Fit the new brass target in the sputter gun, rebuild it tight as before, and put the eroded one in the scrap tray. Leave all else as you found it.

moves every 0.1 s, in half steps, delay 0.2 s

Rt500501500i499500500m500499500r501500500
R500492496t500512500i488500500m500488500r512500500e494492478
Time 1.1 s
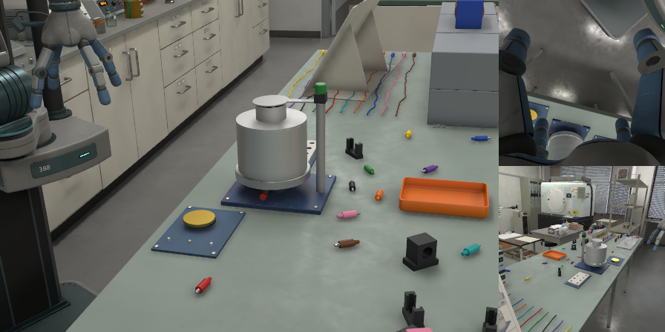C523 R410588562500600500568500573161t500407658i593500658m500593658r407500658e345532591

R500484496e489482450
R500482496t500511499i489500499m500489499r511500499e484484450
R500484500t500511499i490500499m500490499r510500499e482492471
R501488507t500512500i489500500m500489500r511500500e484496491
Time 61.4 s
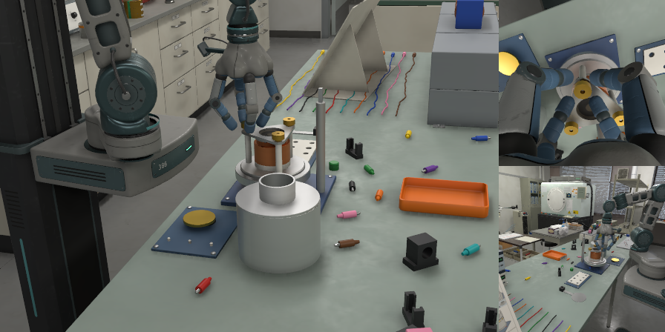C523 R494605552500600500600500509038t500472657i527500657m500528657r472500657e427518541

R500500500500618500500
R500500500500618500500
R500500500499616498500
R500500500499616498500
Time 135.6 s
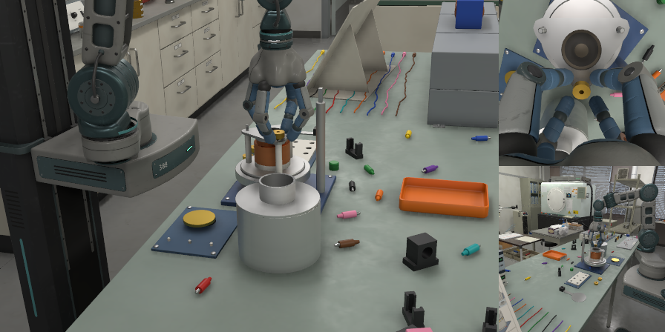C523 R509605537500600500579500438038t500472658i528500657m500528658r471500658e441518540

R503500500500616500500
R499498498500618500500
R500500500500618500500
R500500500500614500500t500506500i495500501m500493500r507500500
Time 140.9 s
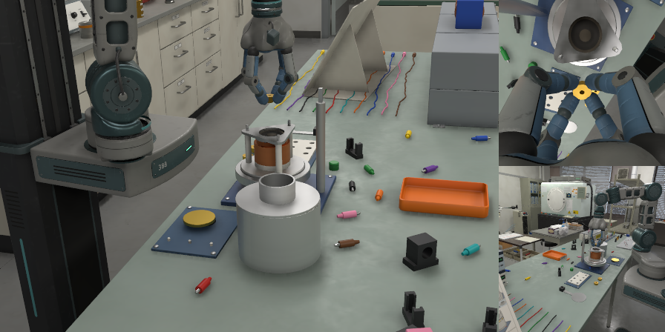C523 R506596568501600499426501567019t500481656i519500656m500519657r482500656e440517544

R489548597502538499500
R494552596502538499500
R491554593503538500500
R489554593503536500500
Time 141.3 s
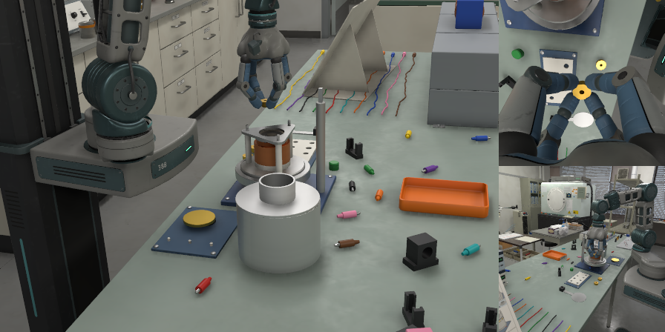C523 R504606589500600499448501585019t500481656i519500656m500518656r482500656e448518550

R490556591502536499500i482499491r517499491
R494568579500532500500i482499491r517499491
R494578564502524499500i482499491r517499491e534532560
R496578535502514499500i482499490r517499491
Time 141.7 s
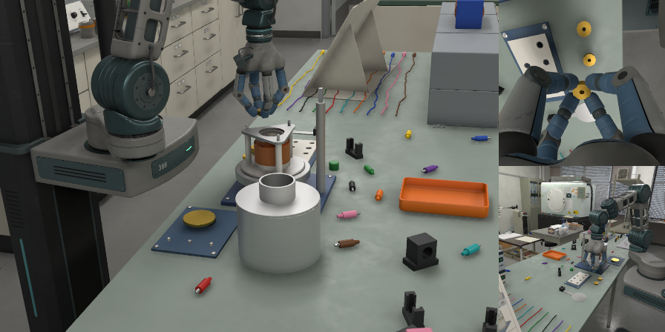C523 R502618609500600499473501596019t500481656i519500656m500518656r482500656e458521562

R498568511i482499490r517499491
R502548499i482498490r517498491
R502528496t500509496i486499493m500486493r513499493
R500512497t500503499i495500498m500495498r505500498
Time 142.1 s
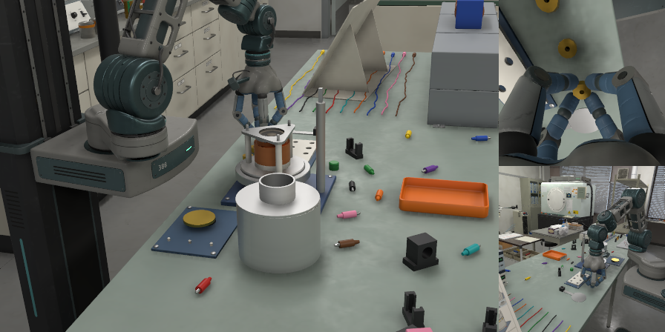C523 R501634618500600499485501599019t500481656i519500656m500518656r482500656e464527573

Rt500499500i501500500m500501500r499500500
R500500500t500497500i503500500m500503500r497500500
Rt500495500i505500500m500505500r495500500
Rt500494500i506500500m500507500r493500500
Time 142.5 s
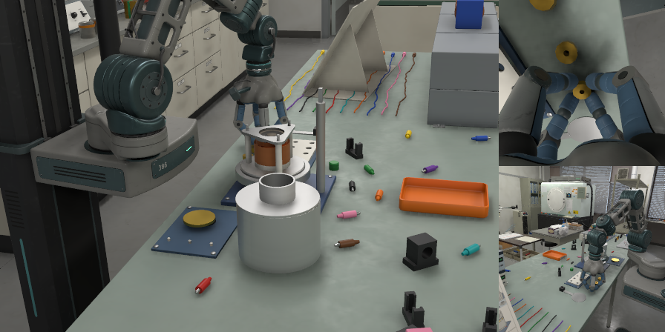C523 R501638618500600500484500599021t500479657i521500657m500520657r480500657e465529574

Rm500505500
hold
hold
hold
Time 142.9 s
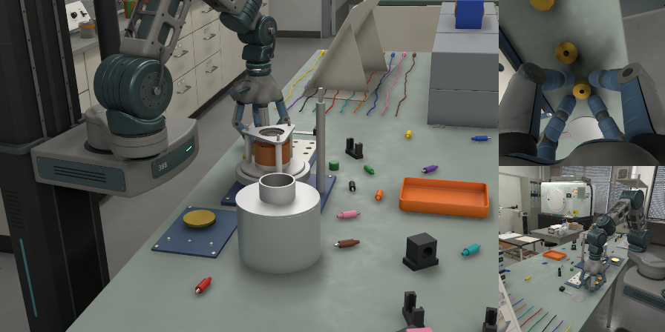C523 R501638618500600500484500599034t500473657i526500657m500526657r474500657e465528574

R500478500t500493501i507500501m500508501r493500501
R501456494500502500500t500481501i519500501m500520501r481500501
R503434478500512500500t500471500i529500500m500530500r471500500
R505422456501522502500
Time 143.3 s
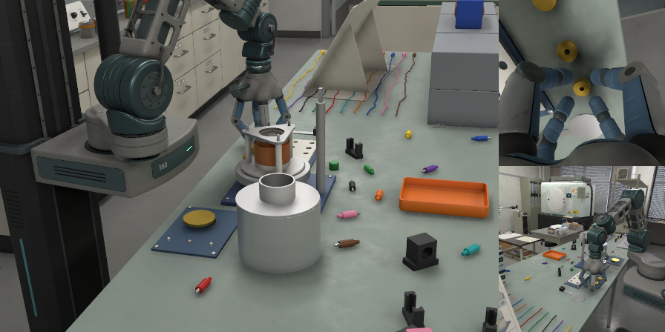C523 R501635618501600500485500599044t500468658i531500658m500531657r469500657e465528573

R507420438501530502500
R507426425500536500500
R508428422498540501500r498500500
R509430421498540501500
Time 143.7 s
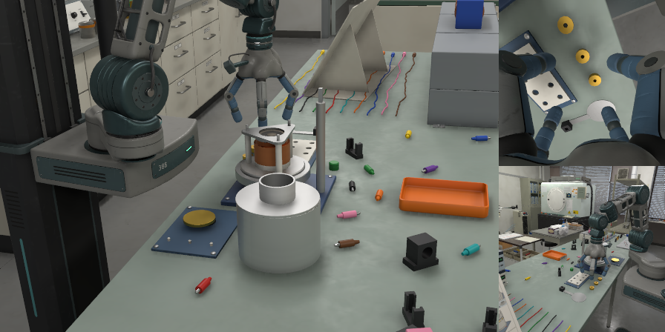C523 R502619608500600501502499600096t500442657i557500658m500557657r443500657e458522563

R511436417498542501500
R512444412498546501500
R512456405498548501500
R511470400500550500500
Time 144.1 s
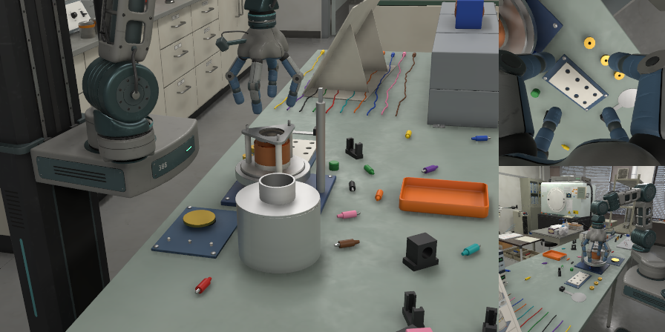C523 R504604590500600500533500594097t500442657i558500657m500558657r442500657e448519551

R512484397500552500500
R512492395498552501500
R513498396497552500500
R511502403497548500500
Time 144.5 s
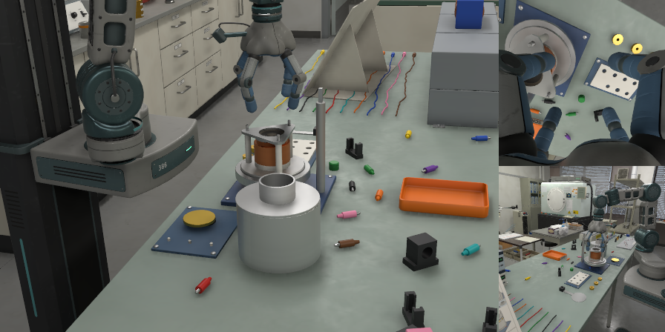C523 R507599568500600501566499575097t500442657i558500657m500558657r442500657e441518545

R507506425500536500500
R506510451500524500500
R503508478497512500500
hold
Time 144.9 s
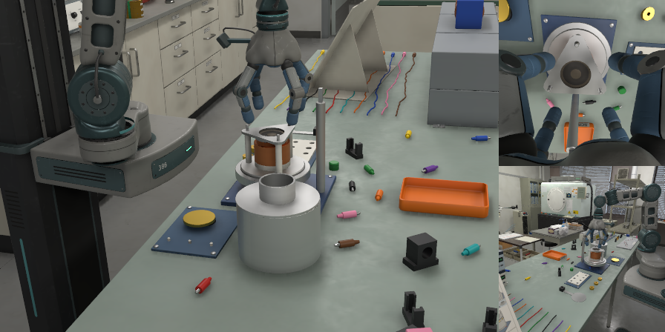C523 R509599550500600501586500551097t500442657i558500657m500558657r442500657e439518542

hold
R501500502500500500500
hold
hold
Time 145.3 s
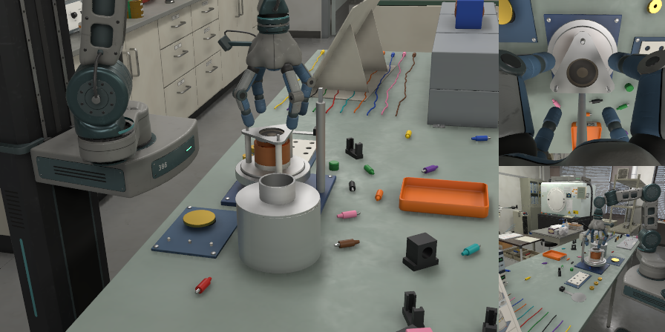C523 R509600548500600500588500548097t500442657i558500657m500558657r442500657e439518542

R500518500
R500536500
R502542499500502500500
R502536499
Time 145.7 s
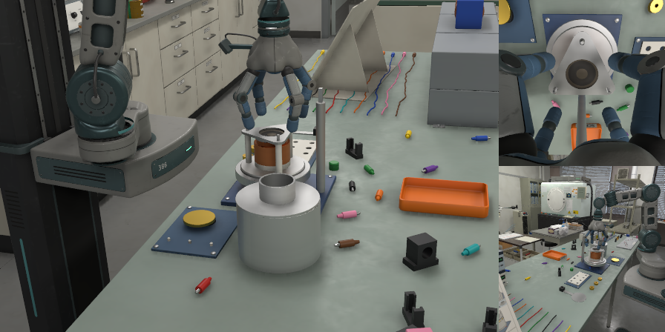C523 R509603548500600500588500548097t500442657i558500657m500558657r442500657e440518542

R500522500
hold
hold
Rt500506500i494500500m500494500r506500500
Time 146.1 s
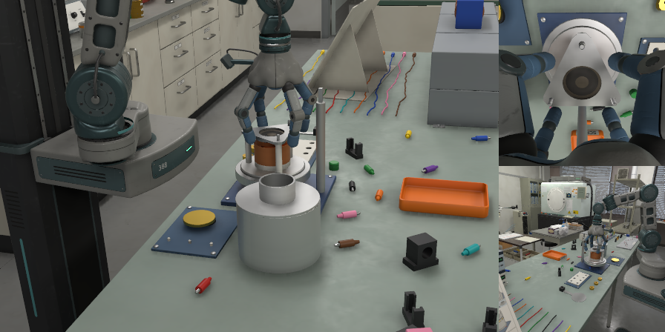C523 R509609548500600500588500547097t500442657i558500657m500558657r442500657e442519542

Rt500512500i488500500m500488500r512500500
Rt500512500i488500500m500488500r512500500
Rt500504500i498500500m500488500r512500500
Ri496500499m500498499r503500499
Rt500508499i487500498m500492499r509500498
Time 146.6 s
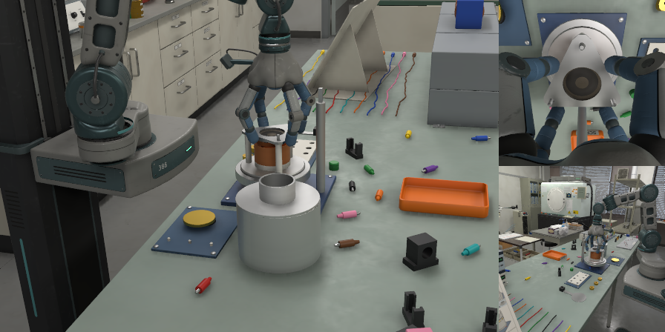C523 R509609548500600500588500548082t500449658i552500658m500550657r450500658e442519542

Rt500513497i478500496m500486497r516500496
Rt500514497i477500495m500483496r518500496
hold
Ri478499495m501485496r517499496
Ri479499495m501486496r516499496
Ri479499495m501486496r516499496
Ri479499495m501486497r516499496
R500496500i479499495m501486497r516499496
R500480500i479498495m502486497r516498496
R500458500i479498495m502486497r516498496
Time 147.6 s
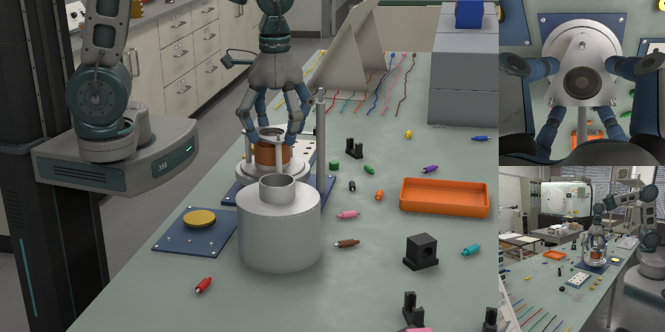C523 R509609548500600500588500548077t500450657i552500658m500546657r453500657e442519542

R500428500i479498495m502486496r516498496
R500406500i479498495m502486496r515498496
R500396497i479498495m502486497r515498496
R502402489i478497495m503486497r515497496
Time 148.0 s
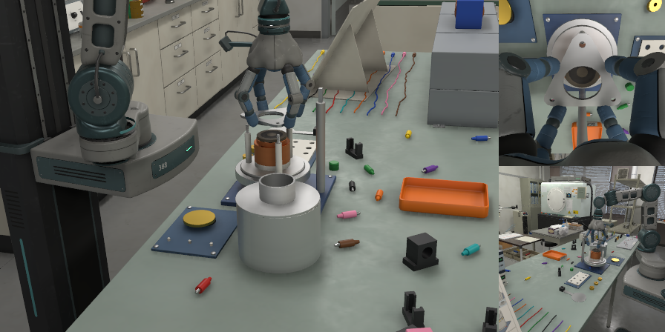C523 R509598548500600500588500548077t500450657i552500658m500546657r454500657e439518542

R500428470i478497495m503487497r515497496
R501458450i478497495m503487497r515497496
R501490430i478497495m503487497r515497496
R501516417i478497495m503487497r515497496
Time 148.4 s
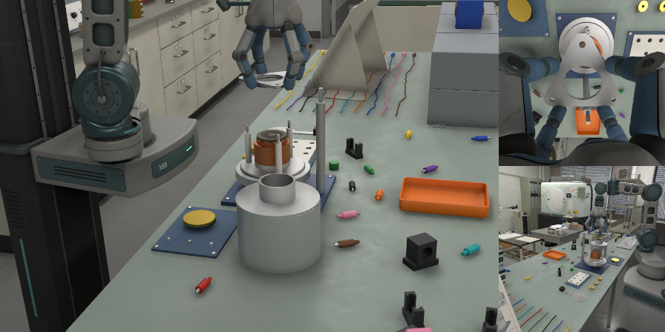C523 R509580544500600500588500548077t500450657i552500658m500546657r454500657e437517541

R501532410i478497495m503487497r515497496e507510480
R502536404i478497495m503487497r514497497
R499540404i478496495m504487497r514496497
R503542406i478496495m504487497r514496497
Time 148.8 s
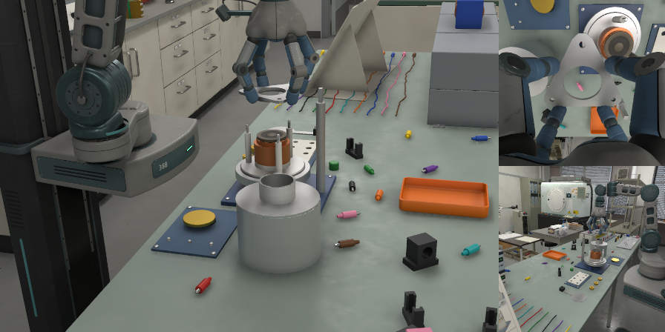C523 R509583525499600500588500548077t500450657i552500658m500546657r454500657e438518538

R503544406i478496495m504488497r514496497
R500542406i478496495m504488497r514496497
R501542407i478496495m504488497r514496497
R502540414i478496495m504488497r514496497
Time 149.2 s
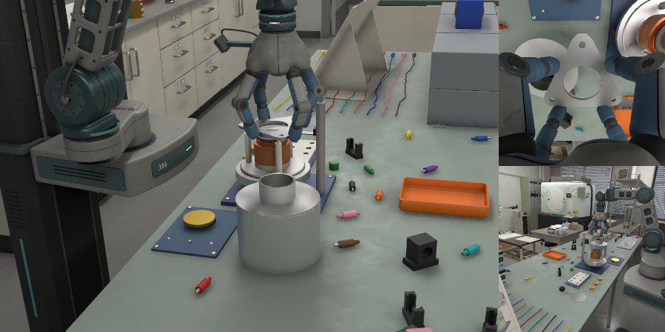C523 R509593505500600500588500548077t500450657i552500658m500546657r454500657e442521532

R500536436i478496495m504488497r514496497
R502528459i478496495m504488497r513496497
R503514483i478496495m504488498r513496497
Ri478496495m504489498r513496497
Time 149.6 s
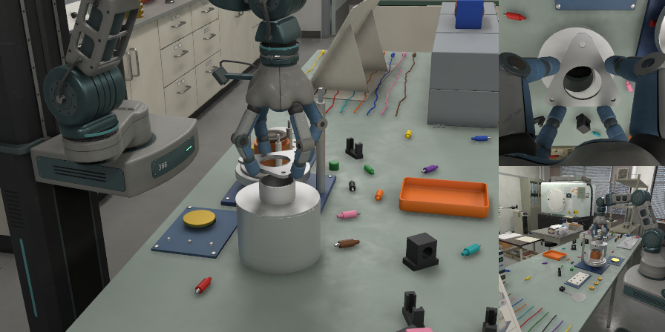C523 R509601488500600501588500548077t500450657i552500658m500546657r454500657e448525525

Ri478495495m505489498r513495497
R500498500i478495495m505488497r513495497
R500500500i478495495m505489497r513495497
R502510499i478495495m505489497r513495497
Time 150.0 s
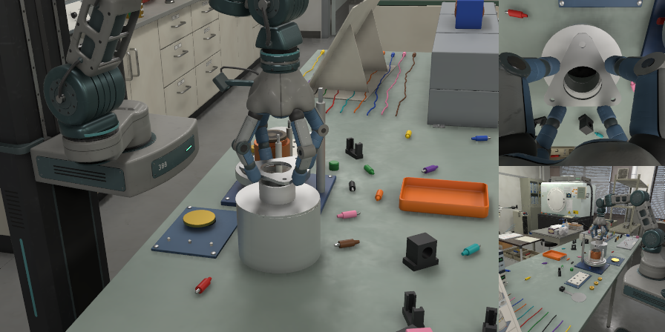C523 R510602487500600500588500548078t500450657i552500658m500546657r453500657e449526524

R502518499i478495495m505489498r512495497
R502520499i478495495m505489498r512495497
R500516500t500510498i483497497m503492499r509497498
R498508501t500503499i494499499m501497499r503499499
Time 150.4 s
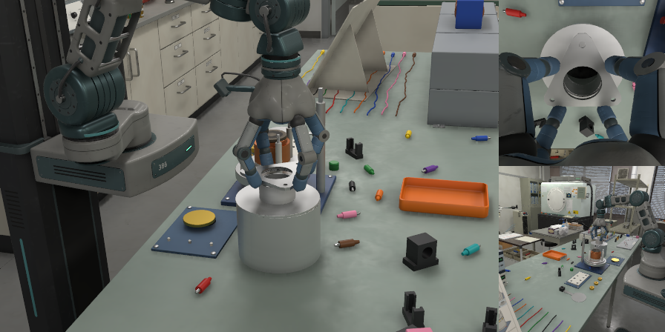C523 R510605487500600500588500548078t500450657i552500658m500546657r453500657e449526523

R500502500t500499500i501500500m500501500r499500500
Rt500497500i503500500m500503500r497500500
Rt500495500i505500500m500505500r495500500
Rt500494500i506500500m500510500r491500500
Rt500496500i504500500m500508500
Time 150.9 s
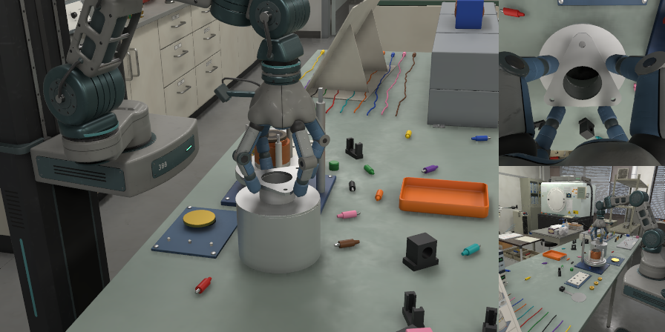C523 R510607487500600500588500548083t500447657i554500658m500548657r451500657e449526523

Rt500499500i501500500
Ri499500500r498500500
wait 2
R500476500i499500500
R500452507t500506500i494500500m500494500r506500500
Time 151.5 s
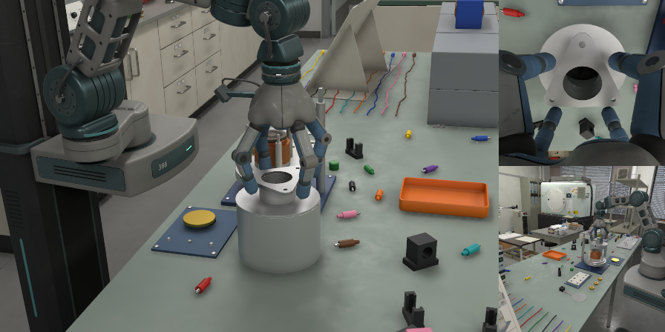C523 R510607487500600500588500548095t500443657i558500658m500557657r443500657e449526523

R497438537t500512500i488500500m500488500r512500500
R497436567t500512500i488500500m500488500r512500500
R495442591t500501500i498500500m500499500r501500500
R494454601t500504499i493500498m500493499r507500499
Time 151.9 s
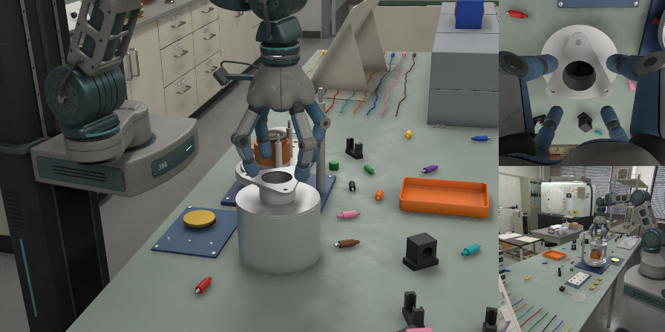C523 R510599490500600500588500547085t500449657i553500658m500552657r448500657e447524525

R494458604t500504500i495500500m500496500r504500500
R494460606t500505499i493500499m500494499r506500499
R494460606t500508498i487500497m500488497r512500497
R494464606t500501500i498500500m500498500r502500500
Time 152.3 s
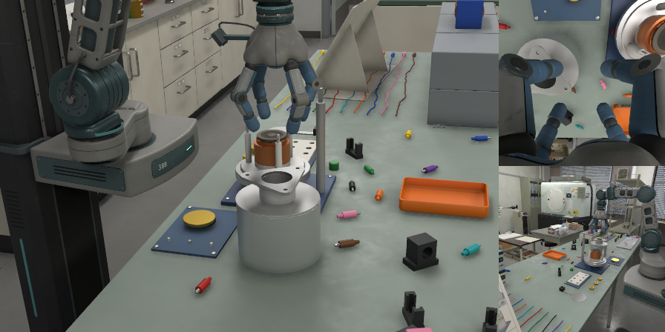C523 R509587510500600499588500547070t500456657i544500657m500544657r456500657e440519534

R496472602t500505500i493500499m500493499r508500499
R497482597t500497502i506500502m500505502r495500502
R495504585t500497501
R496530570
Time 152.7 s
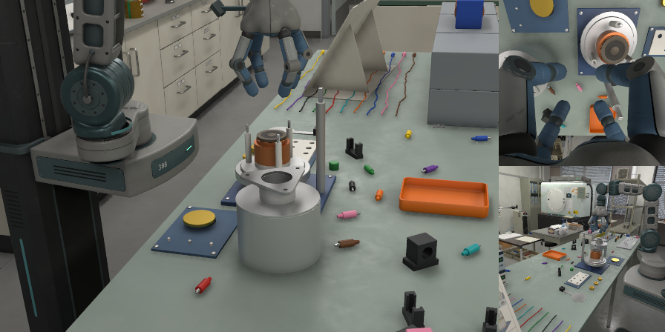C523 R507580533500600499588500547058t500460656i537500656m500538656r462500656e435517540

R499564546
R499590523
R500584507
R500560500
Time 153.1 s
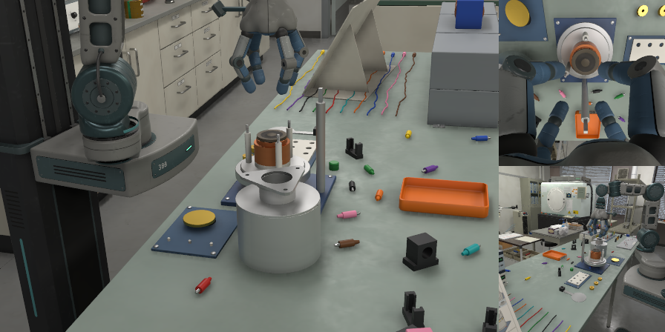C523 R507586548500600499588500547065t500458657i542500657m500542657r458500657e435517541

R499530498
hold
R500500500
hold
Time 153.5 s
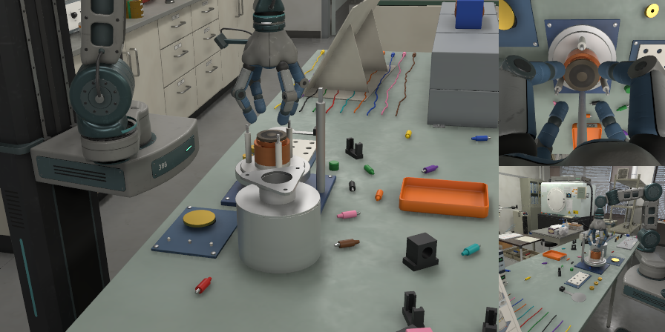C523 R507599549500600500588500547066t500457657i542500657m500542657r458500657e437517542

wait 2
R500522500e504508502
R502542499
R502550499
R500544500
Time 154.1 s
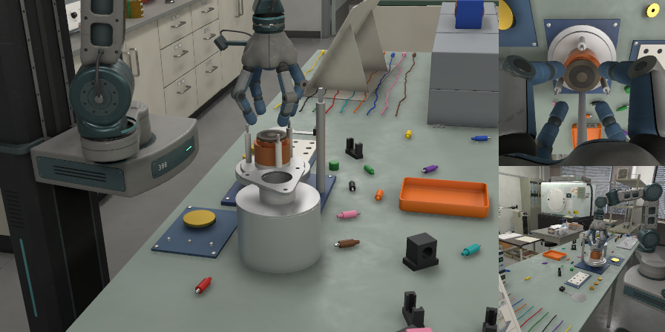C523 R507601549500600500588500548066t500457657i542500657m500542657r458500657e437518542

R500526500
R500508500
Rm500501500
Rt500506500i494500500m500495500r505500500
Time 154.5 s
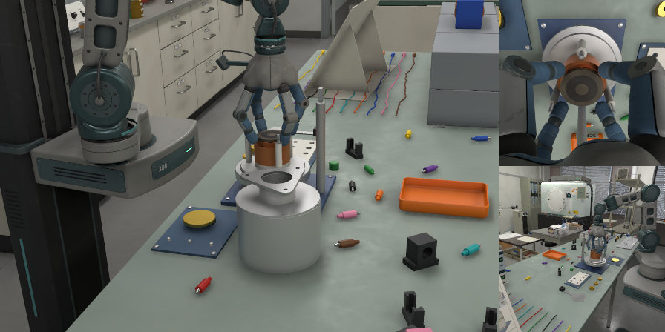C523 R507610549500600500588500548066t500457657i542500657m500542657r458500657e440519542

Rt500512500i488500500m500489500r512500500
Rt500512500i488500500m500489500
Rt500501499i496500498m500498499r502500499
Rt500505497i489500495m500491496r508500496
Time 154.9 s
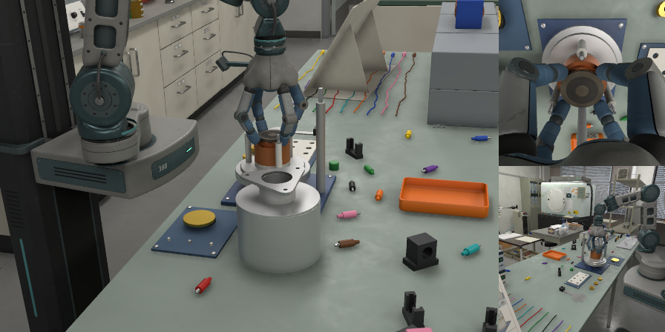C523 R507610549500600500588500548056t500463658i538500658m500538658r463500658e440519542

Rt500510495i482500492m500483493r516500493
hold
hold
hold
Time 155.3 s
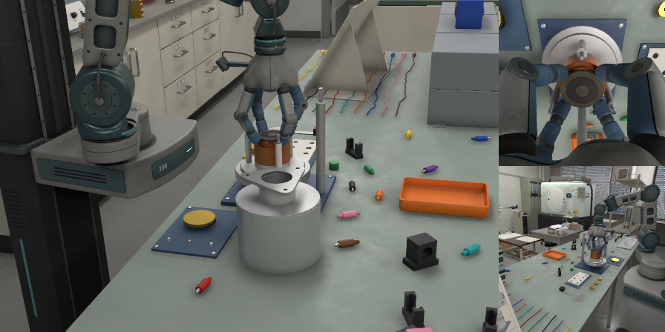C523 R507610549500600500588500548055t500463657i537500657m500537657r464500657e440519542

hold
hold
R502498499
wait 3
R500478500
R500454500
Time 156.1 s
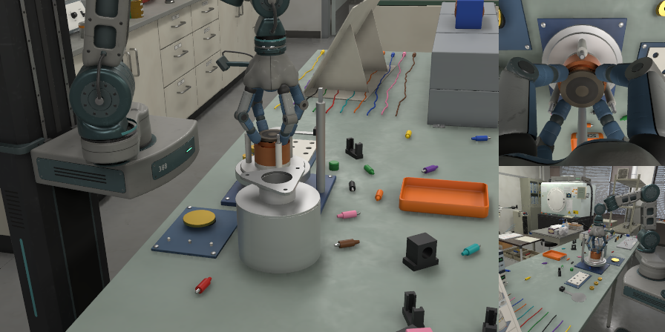C523 R507610549500600500588500548055t500463657i537500657m500537657r464500657e440519542

R500426500
R504408499
R509404498
R518414497
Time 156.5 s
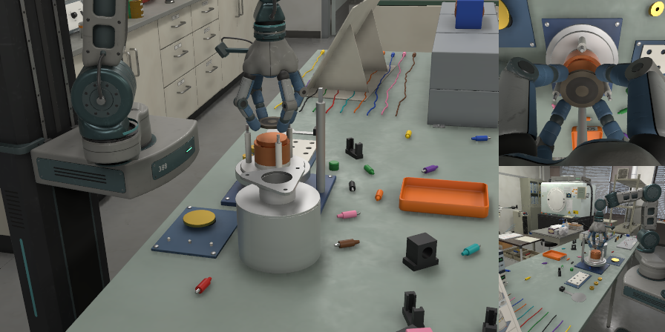C523 R507601548500600500588500547055t500463657i537500657m500537657r464500657e437518542

R537432493
R558452487500498500500
R580472484
R592486480
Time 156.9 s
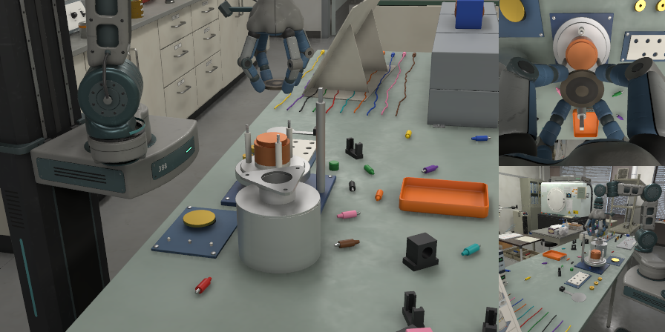C523 R511582548500600500588500548055t500463657i537500657m500537657r464500657e439518542

R586494482
R575500484
R577510483
R590520481500498500500e589520514
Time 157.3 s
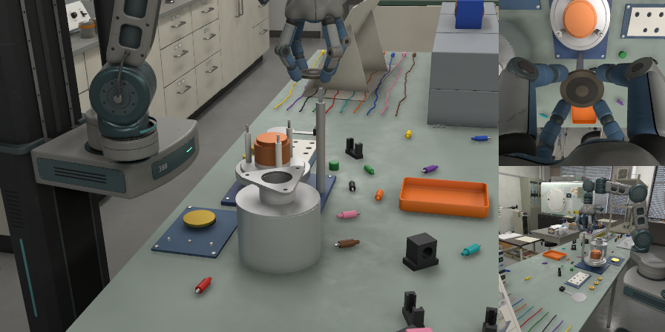C523 R529578544500600500588500548055t500463657i537500657m500537657r464500657e457520543

R595536480m501484494e591526510
R590552484m501484494e584536500
R576570482m501484494e570534498
R567582483m501484495
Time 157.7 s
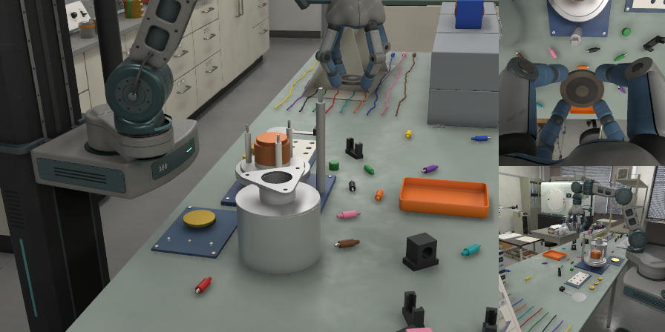C523 R548582540499600500587501549055t500463657i537500657m500537657r464500657e477525545

R563588488m501484495
R559588489500498497500m502484495
R558588487m502484494
R558588487m502484494
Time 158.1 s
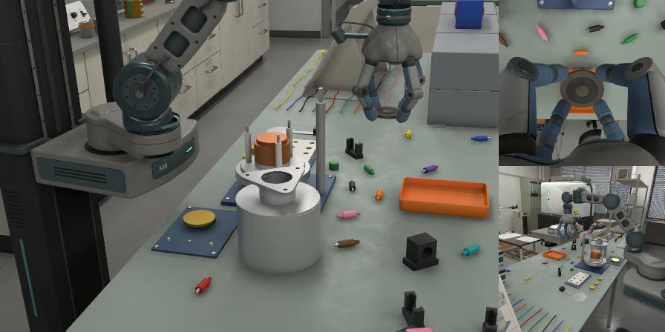C523 R563599536499600500587501549055t500463657i537500657m500537657r464500657e492534544

R558588487m502484494
R555582487m502484494
R545566490m502484494
R531544495i482499494m502484494
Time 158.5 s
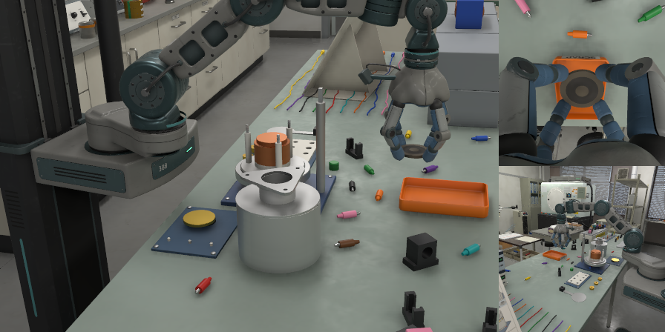C523 R575617533499600501587500550055t500463657i537500657m500537657r464500657e505545543

R515522497i482499494m502484494r515499495
R504506499499500498500i482499494m502484495r515499495
Ri482499494m502484495r515499495
Ri482499494m502484494r515499495
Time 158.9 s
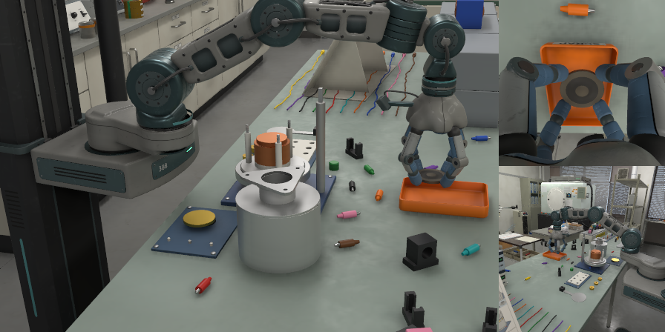C523 R582628532500600501587500550055t500463657i537500657m500537657r464500657e512553543

R500502500i482499494m502484494r515499495
R499512496500502500500i482499494m502484494r515499495
R500524493500504500500i482499494m502484494r515499495
R500532493i482499494m502484494r515499495
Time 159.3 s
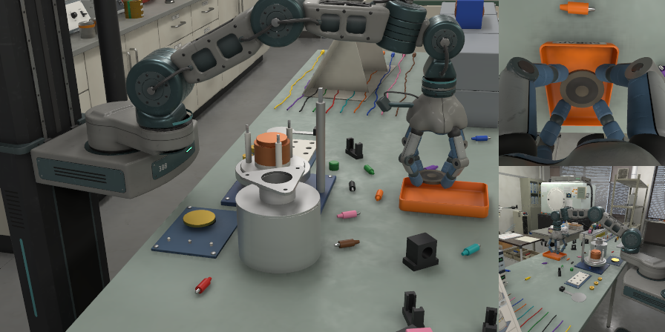C523 R582628532500600500587500550055t500463657i537500657m500537657r464500657e512553544

R500534497i482499494m502484494r515499495
R500528500i482499494m502484494r515499495
R500518500t500507498i487499496m502488496r511499496
R500508500t500502499i495500499m501496499r504500499
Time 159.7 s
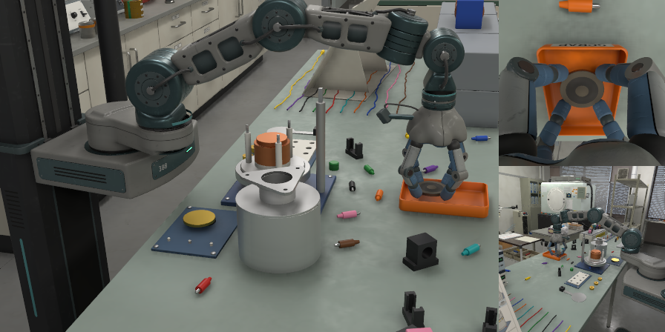C523 R582634531500600500587500548055t500463657i537500657m500537657r464500657e513555543

Rt500499500i501500500m500501500r499500500
Rt500497500i503500500m500503500r497500500
R500498500t500496500i504500500m500504500r496500500
hold
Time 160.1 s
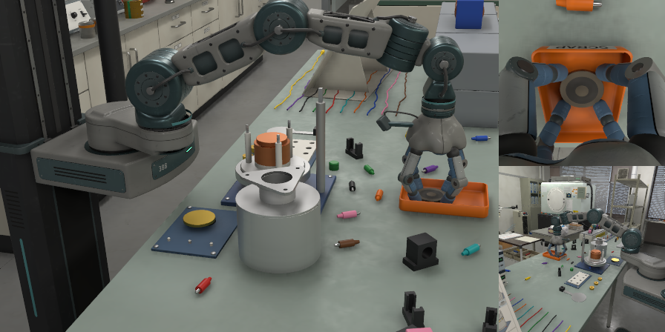C523 R582637531500600500587500548057t500462657i538500657m500538657r463500657e513556543

Ri503500500m500503500r497500500
Rt500499500m500502500r497500500
Rt500499500m500502500
hold
hold
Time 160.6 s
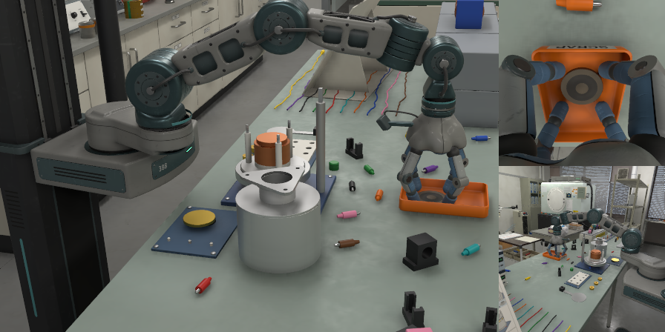C523 R582637531500600500587500549066t500457657i543500657m500543657r457500657e513556543

R500478500t500497500i502500500m500502500r498500500
R497454500m500502500
R483428497i502500500e475470496
R465414493
R447410489
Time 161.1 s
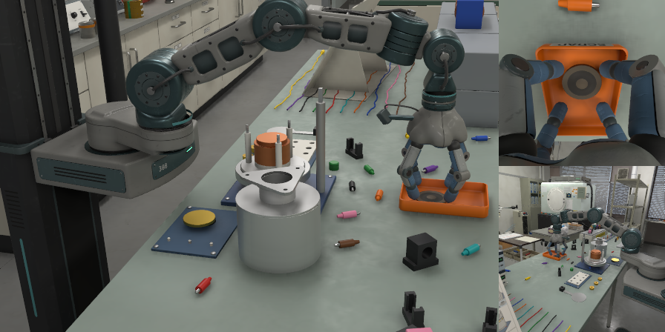C523 R582632531500600500587500548071t500455657i544500658m500544657r456500657e512554543

R436414490
R431418491
R429418490
R429418490
